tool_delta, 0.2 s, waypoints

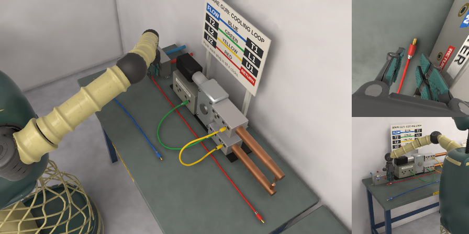R -118 1261 1343, 0 100 -1, 86 1 51, 36. Camera 1321, 1 78 63, 100 -1 0

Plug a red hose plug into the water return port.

R500500530
